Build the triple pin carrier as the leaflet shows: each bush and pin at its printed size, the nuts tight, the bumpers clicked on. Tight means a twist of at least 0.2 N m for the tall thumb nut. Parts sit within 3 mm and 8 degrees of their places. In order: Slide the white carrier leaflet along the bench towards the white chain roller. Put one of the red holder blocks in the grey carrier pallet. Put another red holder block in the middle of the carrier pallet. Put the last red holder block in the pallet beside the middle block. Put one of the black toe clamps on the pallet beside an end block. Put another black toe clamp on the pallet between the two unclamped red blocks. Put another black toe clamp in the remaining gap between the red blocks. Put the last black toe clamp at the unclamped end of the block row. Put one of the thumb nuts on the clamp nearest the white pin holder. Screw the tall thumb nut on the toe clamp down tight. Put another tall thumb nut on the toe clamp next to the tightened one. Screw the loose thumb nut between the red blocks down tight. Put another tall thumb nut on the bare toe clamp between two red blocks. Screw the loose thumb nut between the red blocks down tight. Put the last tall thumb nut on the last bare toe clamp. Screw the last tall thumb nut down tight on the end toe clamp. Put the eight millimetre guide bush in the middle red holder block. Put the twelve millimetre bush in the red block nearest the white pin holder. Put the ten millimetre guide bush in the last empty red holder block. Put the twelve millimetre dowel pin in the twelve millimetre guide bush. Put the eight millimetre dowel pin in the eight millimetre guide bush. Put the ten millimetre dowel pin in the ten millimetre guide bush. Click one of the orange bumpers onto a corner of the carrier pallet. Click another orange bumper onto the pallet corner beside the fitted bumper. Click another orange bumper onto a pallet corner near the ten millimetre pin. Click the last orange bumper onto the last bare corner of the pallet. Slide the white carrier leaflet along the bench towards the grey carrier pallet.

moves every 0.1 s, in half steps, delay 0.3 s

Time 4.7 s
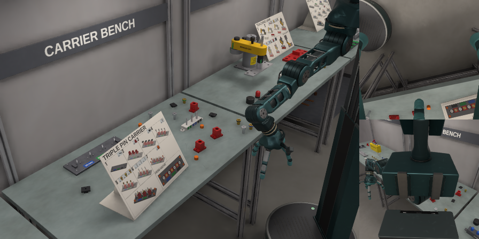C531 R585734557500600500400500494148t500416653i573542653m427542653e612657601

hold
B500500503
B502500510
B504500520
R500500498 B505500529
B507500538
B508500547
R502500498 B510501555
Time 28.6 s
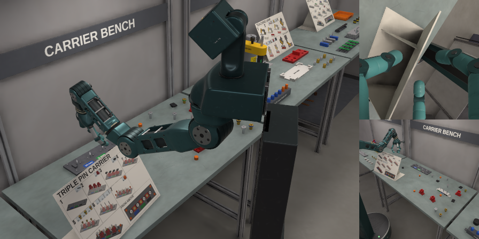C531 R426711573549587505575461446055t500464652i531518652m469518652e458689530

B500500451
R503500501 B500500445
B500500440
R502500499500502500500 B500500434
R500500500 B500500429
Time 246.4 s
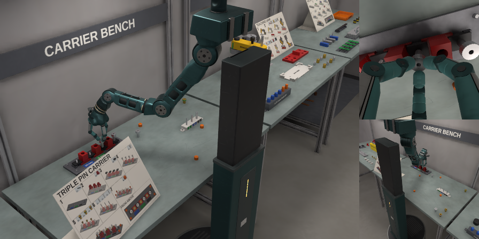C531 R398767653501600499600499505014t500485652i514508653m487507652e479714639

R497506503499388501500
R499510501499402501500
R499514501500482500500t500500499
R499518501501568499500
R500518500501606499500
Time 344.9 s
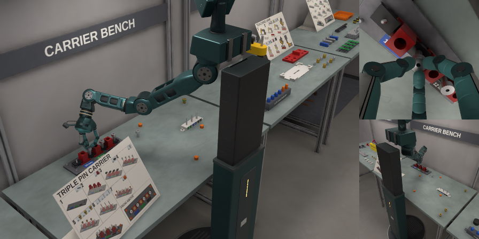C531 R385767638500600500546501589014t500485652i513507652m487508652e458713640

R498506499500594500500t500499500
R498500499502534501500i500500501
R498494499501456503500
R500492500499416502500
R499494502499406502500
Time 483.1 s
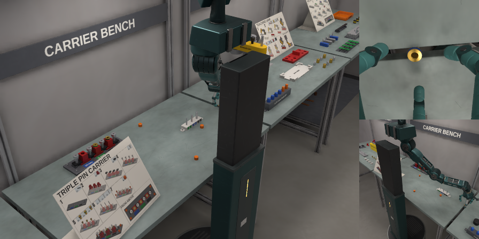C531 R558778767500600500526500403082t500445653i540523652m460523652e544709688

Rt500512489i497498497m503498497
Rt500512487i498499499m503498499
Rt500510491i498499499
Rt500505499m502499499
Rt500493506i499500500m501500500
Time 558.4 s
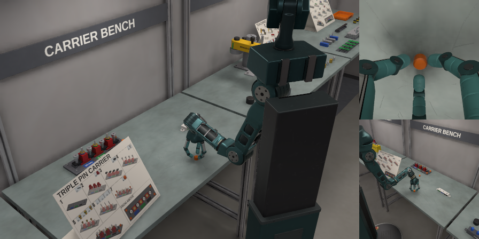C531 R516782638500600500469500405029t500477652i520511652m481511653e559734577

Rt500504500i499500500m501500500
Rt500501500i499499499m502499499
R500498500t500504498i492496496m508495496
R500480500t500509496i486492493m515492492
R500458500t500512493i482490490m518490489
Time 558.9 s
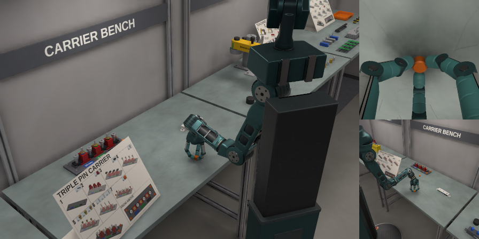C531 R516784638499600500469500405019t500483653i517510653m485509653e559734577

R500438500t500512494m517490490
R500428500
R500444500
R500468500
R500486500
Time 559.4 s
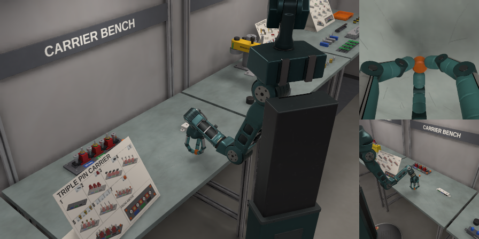C531 R516773638499600500469500405016t500484651i515509652m487508652e559734577

hold
hold
hold
B504500506
B511500516
B519500526
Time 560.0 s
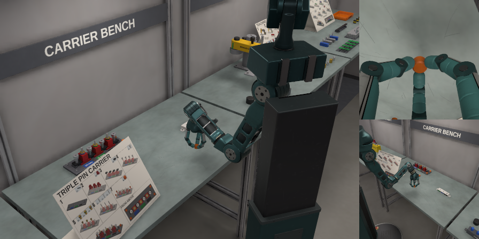C531 R516767638499600500469500405016t500484651i515509652m487508652e557733579

B527501536
B533501546
R496502502 B539502553
R496502500 B545502561
B549503568
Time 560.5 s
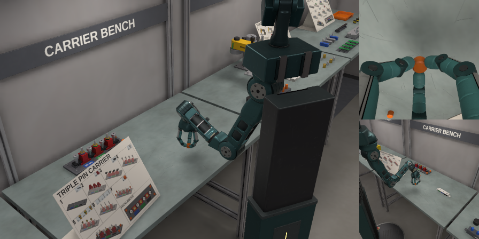C531 R504767639499600500478500402016t500484651i515509652m487508652e551733584

B551503573
B554504575
R498500500 B555504577
R498500498500498500500 B555504577
B554504574
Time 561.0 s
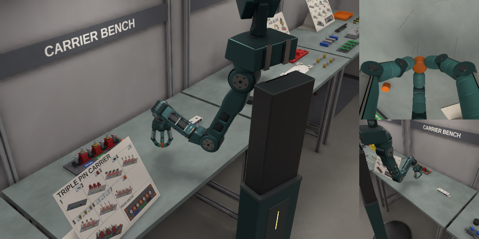C531 R467767640499600500506500400016t500484651i515509652m487508652e526733601

B551504571
B547503566
B543503559
R503498499 B538502552
B532502544
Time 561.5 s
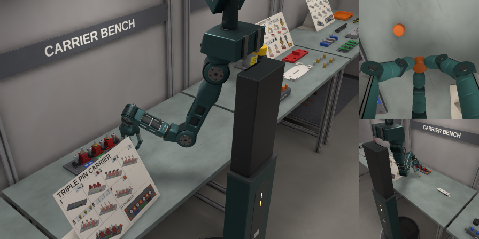C531 R432767629500600500535500406016t500484651i515509652m487508652e500733608

B525501534
R503498500 B517501523
R503498500500502500500 B509501513
R504498501
hold
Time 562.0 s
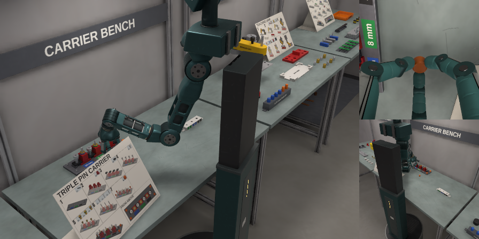C531 R415767621500600500548500412016t500484651i515509652m487508652e486733610

Rm517492491
Rm517492491
Rm517492491
Rm517492491
Rm517492491
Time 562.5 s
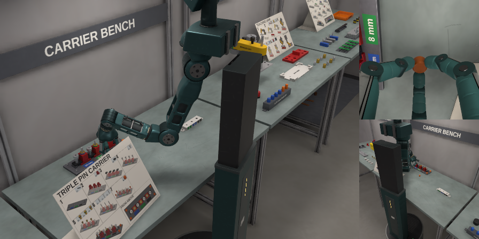C531 R414767620500600500549500413016t500484651i515509652m487508652e484733610

Rm517492491
Rm517492491
Rm517492491
R491494498500496500500m517492491 B500500500
R474480494500486500500m517492491
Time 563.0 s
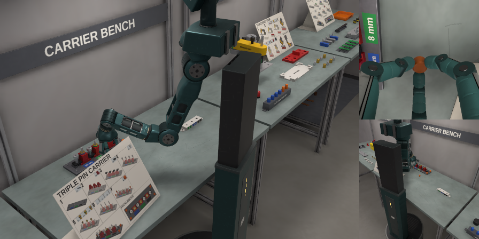C531 R414767619500600500549500413016t500484651i515509652m487508652e484733610

R447476489500472500500m517492491
R418486481500458500500m517492491
R396496476500448500500m517492491
R385498475499442502500m517492491
R389498476499444502500m517492491
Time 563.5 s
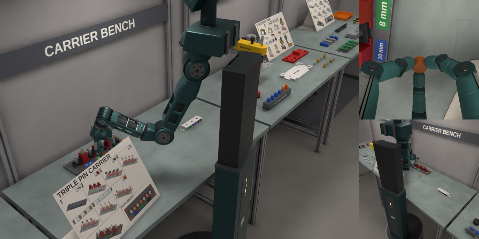C531 R405763618500600500562500422016t500484651i515509652m487508652e479731609

R408498481500454503500i483491491m517492491
R436502485499466504500m517492491
R466510491498482503500m517492491
R487514497499492502500m517492490
R496510499m518492490
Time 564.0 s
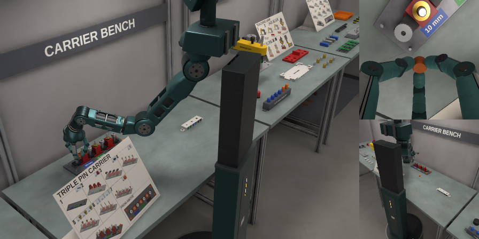C531 R376763611501600500592499462016t500484651i515509652m487508652e457717609

Rm517492491
Rm517493491
Rm517493491
Rm517493491
Rm517493491
R500506500m517493491
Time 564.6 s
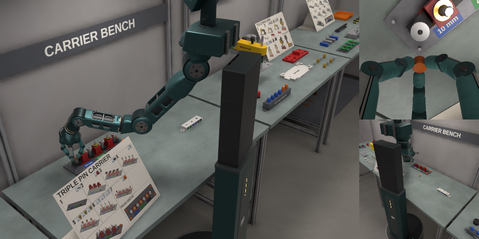C531 R374765611500600499594500465016t500484652i515509652m487507652e456716609

R501520498m517493491
R501532498m517493491
R501536498m517493491
R500536500i483491490m517493491
R500534500i483491490m517493491
R500530500m517493491
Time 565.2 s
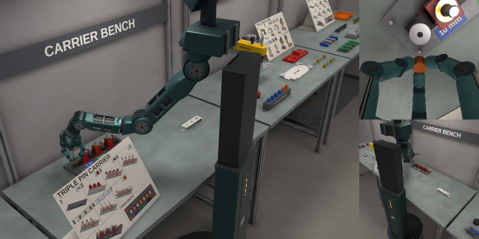C531 R375770610500600499594499465016t500484652i515509652m487507652e457717609

R500522500m517493491
R500514500m517493491
R500510500m517493491
R500510500m517493491
R500510500m517493491
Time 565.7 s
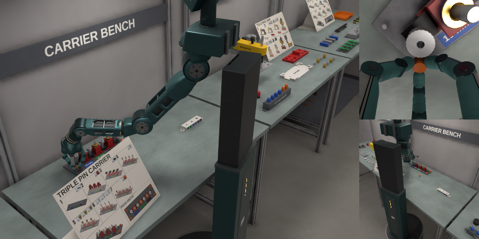C531 R375778610500600499594500465016t500484652i515509652m487507652e457717609

R500508500i483491491m517493491
Rm517493491
Rm517493491
Rm517493491
Rm517493491
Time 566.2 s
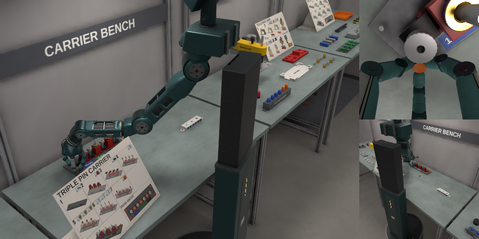C531 R375781610500600499594500465016t500484652i515509652m487507652e457717609

R500504500t500513494i481489489m519492490
R500510500m519492489
R500514500t500513493m519492489
R500518500m519492489
R500520500m519492490
R500522500m519492490
R500524500m519492490
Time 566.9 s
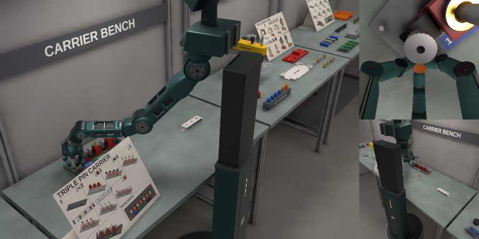C531 R375781610499600499594500465016t500484651i515509652m487507652e456716609

Rt500513494m518489489
R502518501
R502510501
R499504502
R499498502
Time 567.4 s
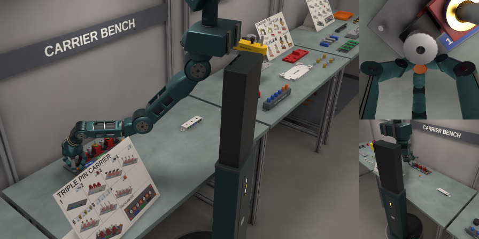C531 R375781610499600499594501465015t500484651i515509652m487507652e456716609

R500494500
R499492502
hold
hold
R500496500t500508497i489494495m511494495
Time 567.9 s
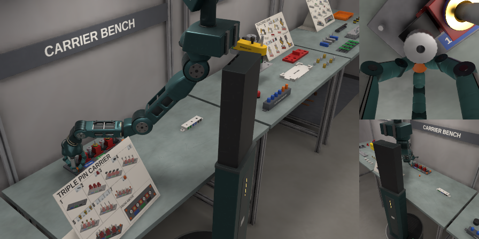C531 R375781610500600499594499465016t500483651i515509652m487507652e457717609

R500498500t500501500i499499500m501499500
Rt500499500i501500500m499500500
R500500500t500498499i501501499m499501499
Rt500498499i501501499m499501499
Rt500498499i502501499m498501499
Rt500496501i504502500m494503500
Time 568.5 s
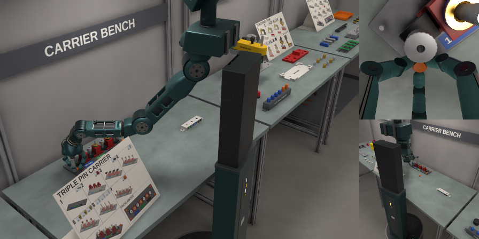C531 R375781610500600499594500465020t500482652i517510653m485508653e457717609

Rt500496501
R502498501
R502480501
R502460501t500497500i502501500m497501500
R511438506500502500500
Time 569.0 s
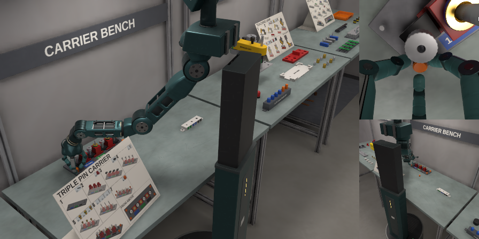C531 R374780610500600499594500465031t500477652i521512652m480512652e457717609

R523426513501504498500
R549440529501506498500
R574466541500512500500
R596488553500516500500
R608498560500518497500
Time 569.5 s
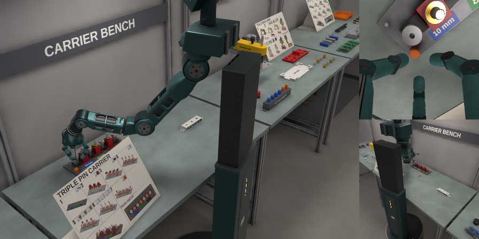C531 R378766612500600500593500463036t500474652i523513652m477513652e459719609

R611502563500520497500
R611504563501522498500
R613506564501526498500
R611510563500528497500
R604528559500528497500
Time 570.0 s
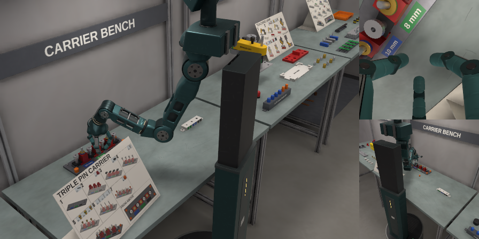C531 R405763627499600499586501448036t500474652i523513652m477513652e479731614

R593550553501526498500
R569560539501520498500
R543558524501514498500
R521540512
R508518503501502498500
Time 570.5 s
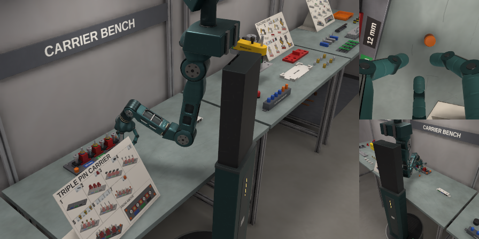C531 R433771643499600499570500429036t500474652i523513652m477513652e503738615

R500506500
hold
R500500500
hold
R500500500
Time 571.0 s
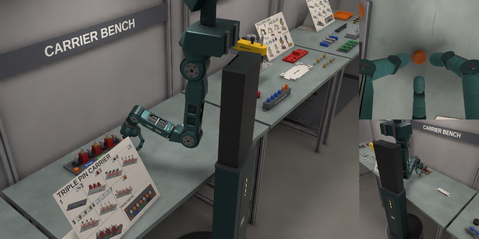C531 R437778645500600500567500426036t500474652i523513652m477513652e510738614

R499510502
R498520503t500502500i498499500m502499500
R499524504t500504500i496498500m504498500
R502524501t500504500i496498500
R500516500t500504500i496498500m504498500
Rt500504500i496498500m504498500
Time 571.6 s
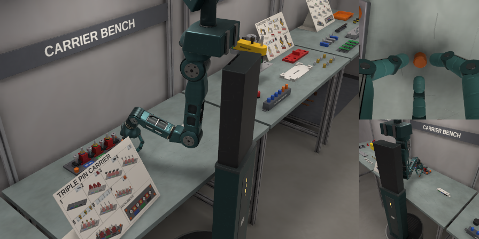C531 R437782646500600500567500426032t500476652i521512652m479512652e510738614

Rt500504500i496498500m504498500
Rt500504500i496497500m504497500
Rt500504500i496497500m504497500
Rt500504501i500500499m501500500
R500498500t500502499i495497498m505497498
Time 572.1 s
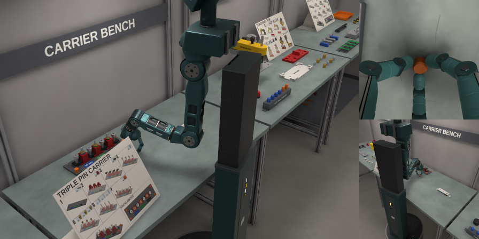C531 R437784646500600500567500426020t500482652i516509653m484509653e511738613

R497480498t500507496i489493494m511494494
R488458496500496500500t500511493i483490490m517490490
R465428490501488498500t500512494m517490490
R440404483501482498500
R412400473500476500500t500510495i484491491
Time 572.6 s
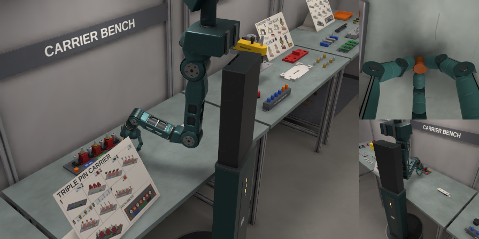C531 R436781645500600500567500426017t500484652i515509652m485509653e510738613

R389408466498472499500
R380432461498470499500
R379460463500472500500
R381484464500474500500
R382496462499476502500
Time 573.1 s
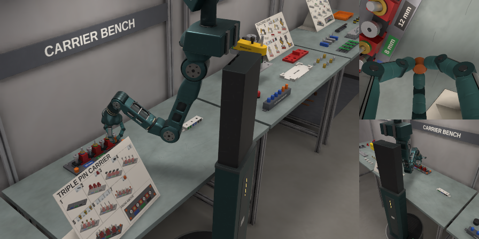C531 R414756639500600501581500442016t500485651i515508652m485508652e487734618

R380500461499476502500
R381500464499478502500
R386502466499482504500
R401502470499484504500
R429502477500488503500
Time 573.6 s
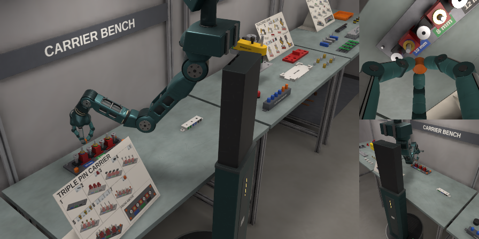C531 R381753628502600500593499463016t500485651i515508652m485508652e460720617

R456502488500492503500
R481502495
hold
hold
hold
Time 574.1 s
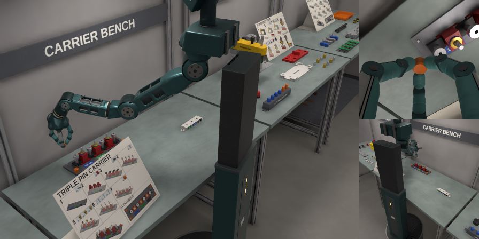C531 R360753622501600501597499475016t500485651i515508652m485508652e443701615

hold
R499502502
hold
hold
hold
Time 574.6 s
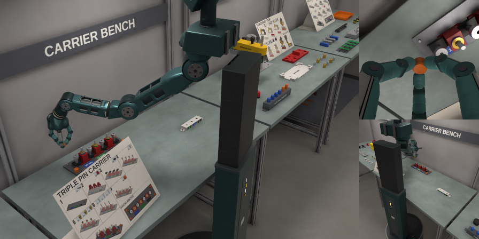C531 R360753622500600500597500475016t500485651i515508652m485508652e443701615

R500504500
R500518500e500518500
R500534500e500536500
R500542500e500544500
R497536500i484492492m517491490e500540500
R498526499i484492492m518491490e500528500
